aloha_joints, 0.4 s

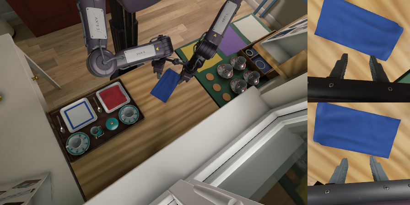R joints 56 30 -94 111 -72 -43 129, 333 -44 108, 16 8 -98, 58 -81 3, 44. L joints 82 16 -116 84 -58 4 14, 432 34 107, -12 -11 -99, -58 82 -2, 44. Torso joints 857. Base. Camera 627 -450 886, -20 30 -93, 63 77 12
[1.434, 0.284, -2.029, 1.473, -1.009, 0.065, 0.240, 0.40, 0.985, 0.518, -1.643, 1.938, -1.257, -0.744, 2.245, 0.40, 0.857, 0.000, 0.000, 0.000]

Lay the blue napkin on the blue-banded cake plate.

[1.474, 0.157, -2.096, 1.342, -1.015, 0.207, 0.020, 0.41, 0.958, 0.445, -1.616, 1.895, -1.309, -0.791, 2.519, 0.41, 0.856, 0.000, 0.000, 0.000]
